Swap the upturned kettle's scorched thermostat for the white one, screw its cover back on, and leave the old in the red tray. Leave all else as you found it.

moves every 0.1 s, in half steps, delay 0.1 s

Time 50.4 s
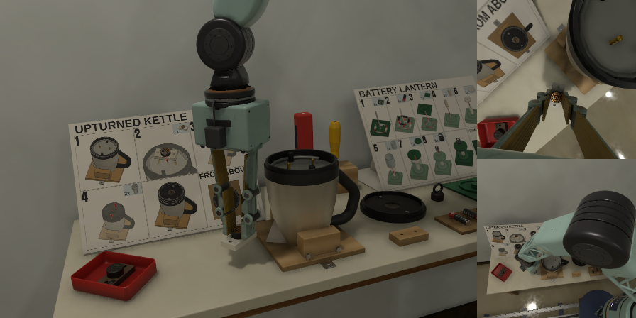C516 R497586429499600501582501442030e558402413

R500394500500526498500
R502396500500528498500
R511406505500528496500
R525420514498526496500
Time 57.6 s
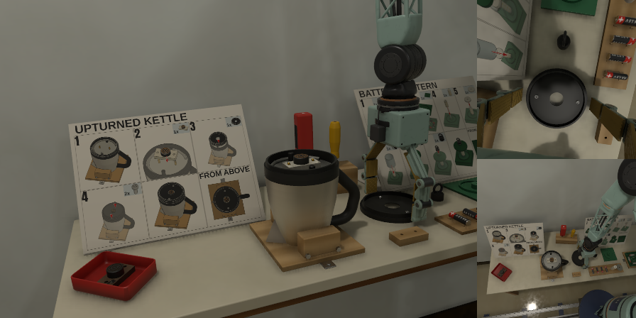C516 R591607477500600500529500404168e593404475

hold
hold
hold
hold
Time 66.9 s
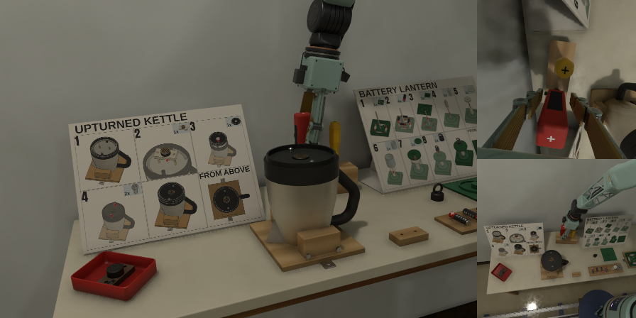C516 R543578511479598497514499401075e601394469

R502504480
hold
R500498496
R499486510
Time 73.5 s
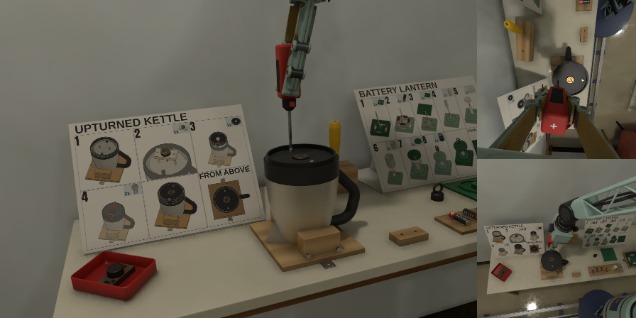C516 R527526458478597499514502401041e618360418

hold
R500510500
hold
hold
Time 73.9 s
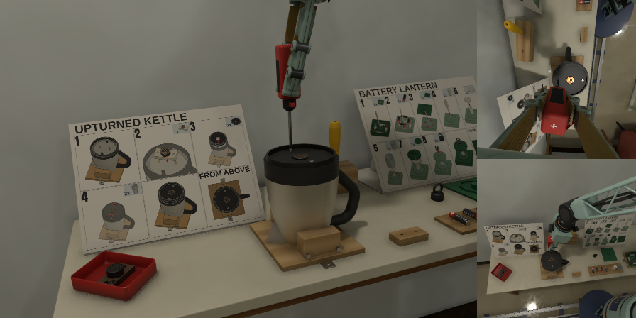C516 R527526458478598499514502401041e617360418

hold
hold
R502510500
hold
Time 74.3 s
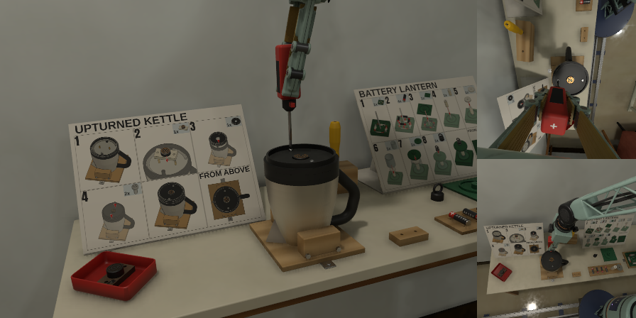C516 R527527458478598499514502401041e617360418

hold
hold
hold
hold
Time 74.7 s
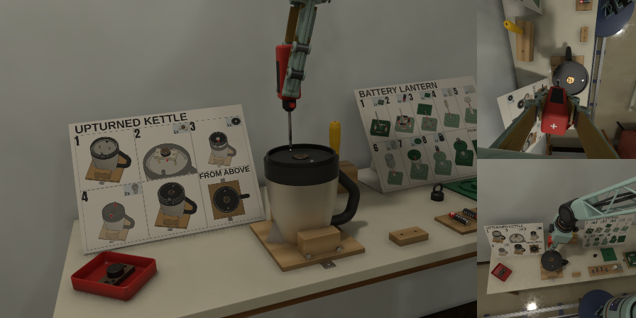C516 R527527458478598499513502401041e617360418

hold
hold
hold
hold
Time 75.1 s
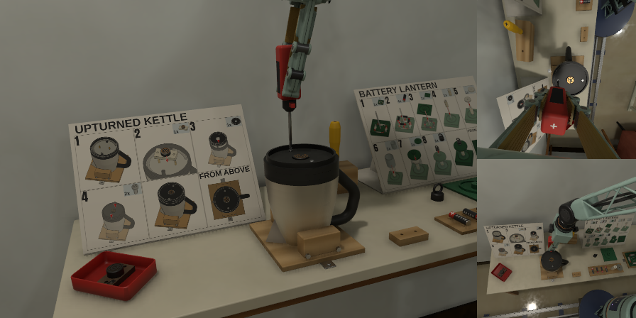C516 R528527458478597499514502401041e617360418

hold
hold
hold
R500508500
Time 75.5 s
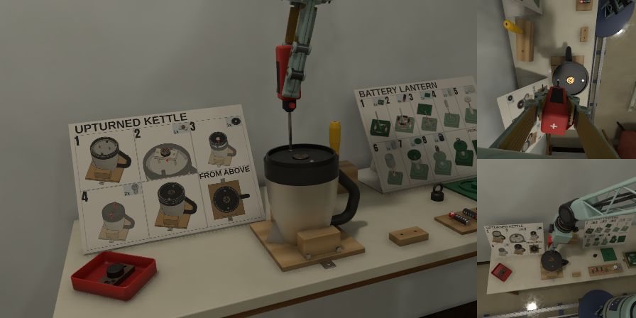C516 R527527458478597499513502401041e617360418

hold
hold
hold
hold
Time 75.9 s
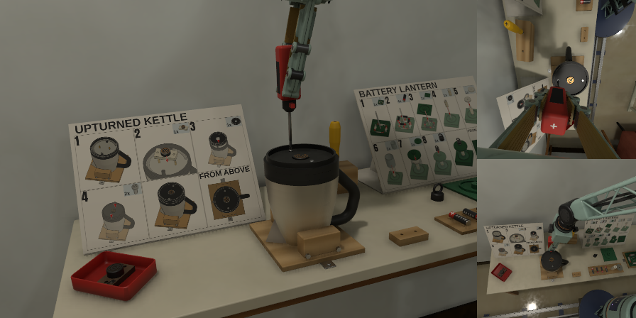C516 R527527458478598499514502401041e617360418

hold
hold
hold
hold
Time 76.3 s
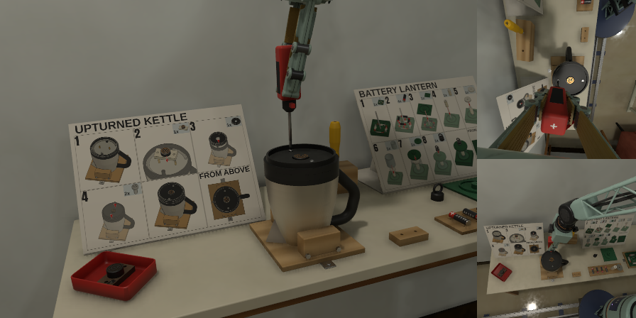C516 R527527458478598499515502401041e617360418

hold
hold
hold
R502506502
R502504502
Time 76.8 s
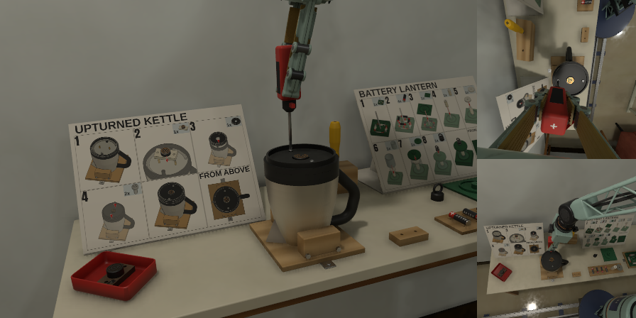C516 R527527458478598499515502401041e617360418

R502500502
R500496500
R500486500
R502474500
R504460496
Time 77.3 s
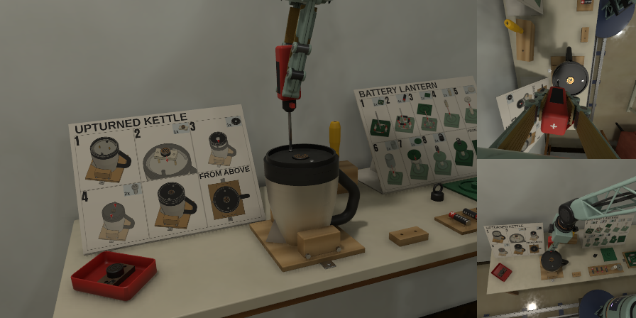C516 R527527458478598499515502401041e618360418

R507450485
R514448456
R523482427
R522506414
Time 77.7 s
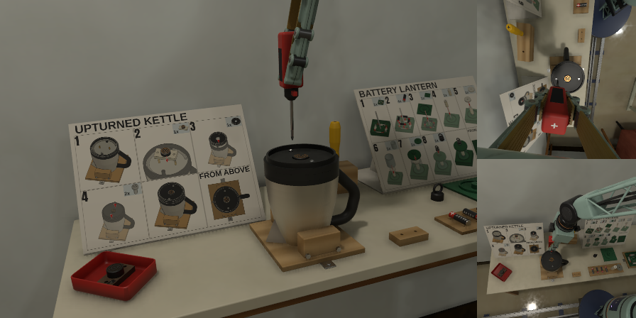C516 R529520454478597500513503401041e623356413

R524502415
R518500438
R513502463
R504500484
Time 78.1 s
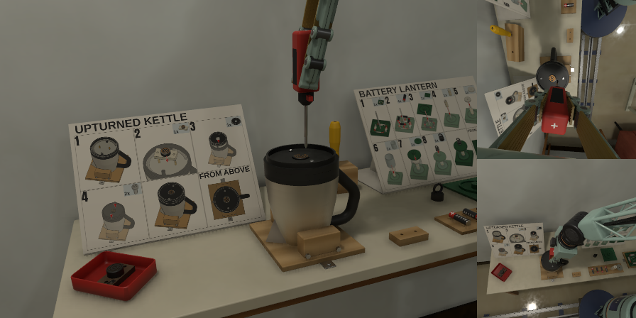C516 R533520439477597502513505401041e628353404

hold
hold
hold
hold
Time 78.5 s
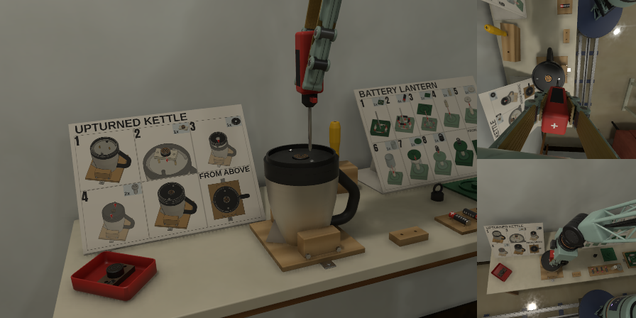C516 R534521435478598499513502401041e628353404

hold
hold
R504510496
R505520491
R503524494
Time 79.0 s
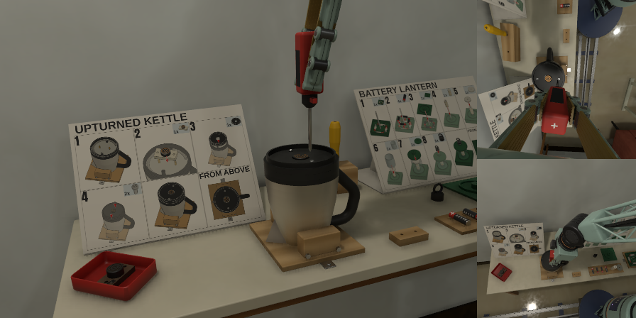C516 R535522435478598499513502401041e627353404

R502518498
R500514500
R500510500
R500510500
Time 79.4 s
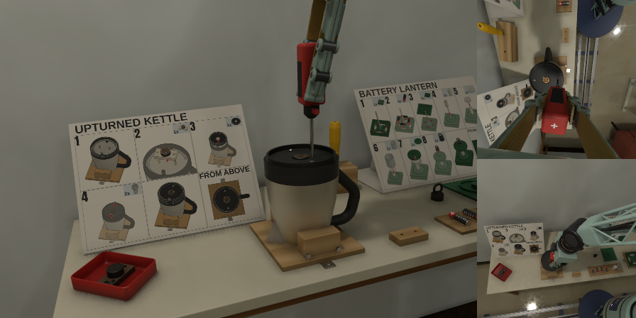C516 R535526434478598499514502401041e625354405

R500510500502500500500
hold
R500512502
hold
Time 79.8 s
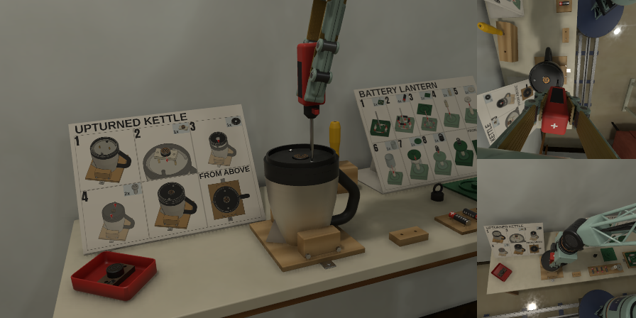C516 R535526434478597499514503401041e625354405

hold
hold
hold
hold
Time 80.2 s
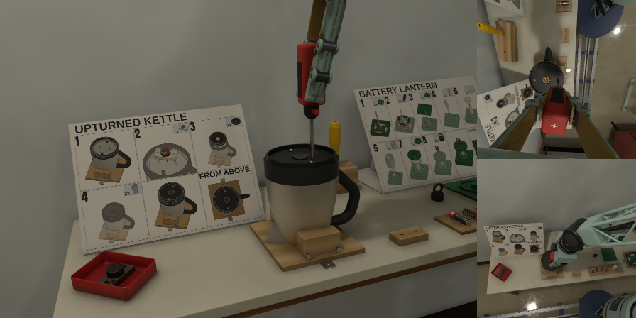C516 R535526434478597499514502401041e625354405

hold
R500512500
hold
hold
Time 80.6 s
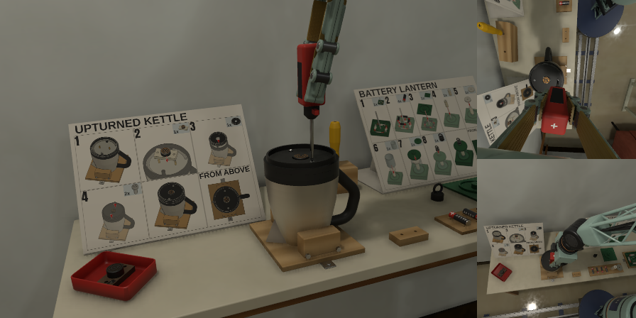C516 R535526434478597499514502401041e625354405

hold
hold
hold
hold
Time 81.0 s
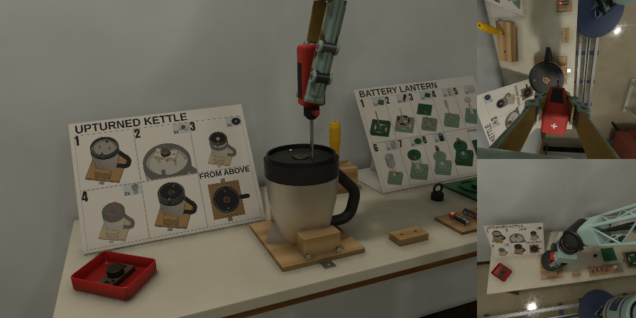C516 R535526434478597499514503401041e625354405

R500510502
hold
hold
R502510500
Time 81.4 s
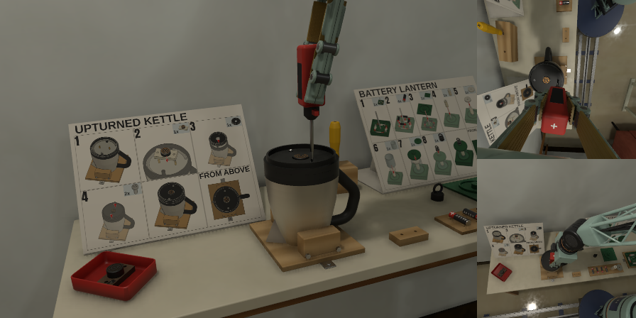C516 R535527434478597499514502401041e624355405

hold
hold
hold
hold
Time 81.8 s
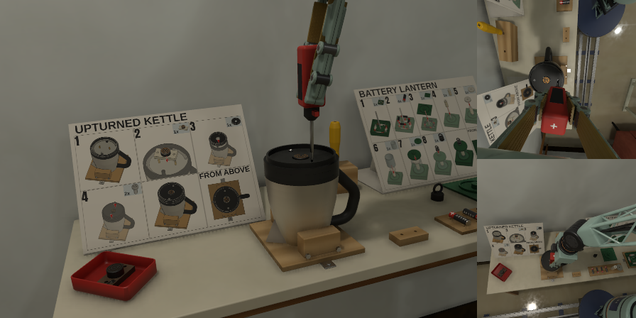C516 R535527434477597500514503401041e624355405

hold
hold
hold
hold
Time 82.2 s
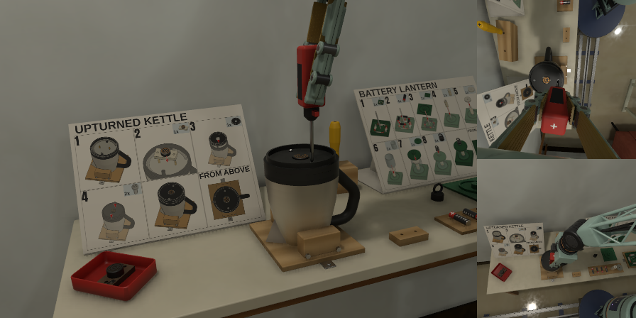C516 R535527434477597499515503401041e624355405

hold
hold
hold
R502506502
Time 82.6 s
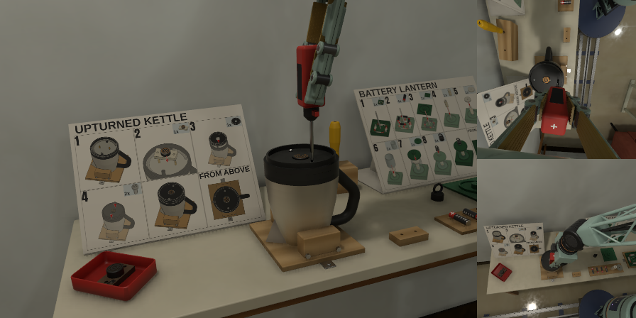C516 R535527434477597499516503401041e624355405

R502502502
R502500502
R502496502
R502486502
R500472502
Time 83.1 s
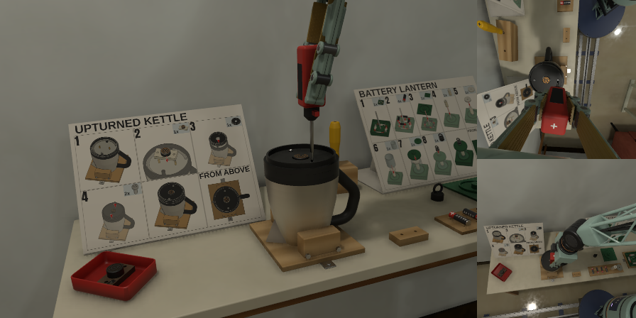C516 R535527434478597499515503401041e624355405

R501460508
R502448520
R507448554
R512482581
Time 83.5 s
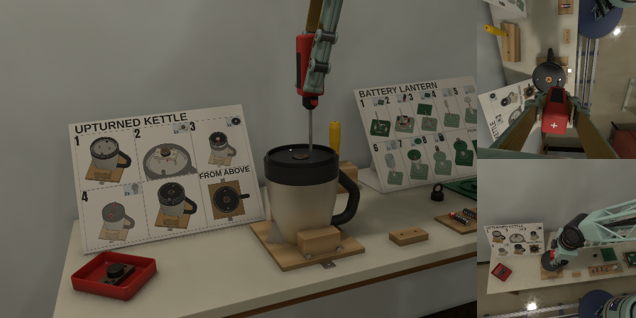C516 R535522436478598499514502401041e627353404

R508504604
R512500609498502498500
R512500611
R512500611
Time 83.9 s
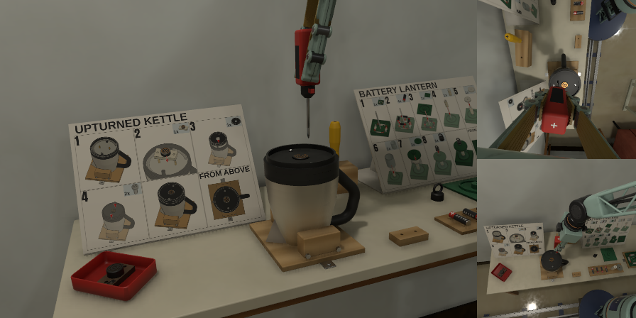C516 R537520459478597497514500401041e628355414

R514500609
R514502611504500498500
R512504611
R510510610
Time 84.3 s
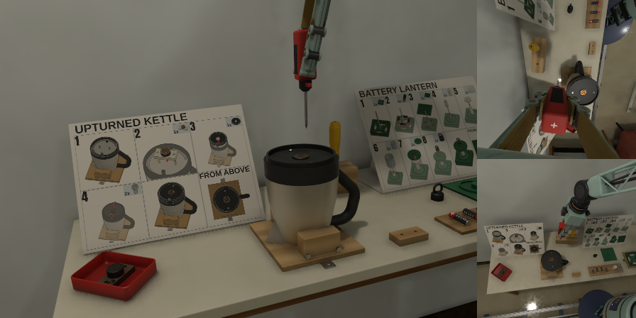C516 R540520480478598497514500401041e626359427

R512526603
R511546597
R507570580504502500500
R506588560
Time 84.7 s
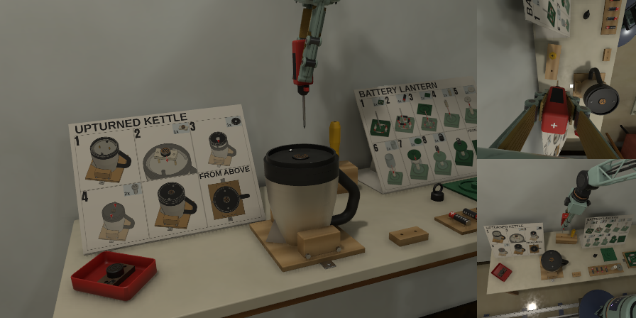C516 R542527505479598496514499401041e622366442

R503594536
R504588518
R502566504
R502540500
